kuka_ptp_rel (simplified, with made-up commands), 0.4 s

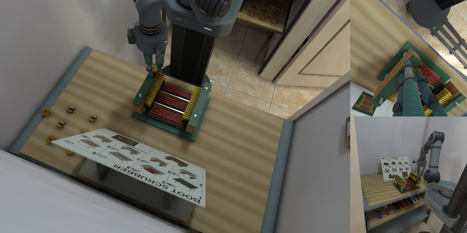R joints -41 67 10 121 -15 58 56, 433 -19 150, 0 1 -100, -99 12 0, 27. Torso joints 758. Base. Camera 887 208 838, -40 -11 -91, -37 93 5

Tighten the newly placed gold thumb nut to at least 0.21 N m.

PTP_REL {A1 -3.53, A2 4.16, A3 1.28, A4 -1.83, A5 -0.22, A6 0.44, A7 47.13}
GRIP(21.5)
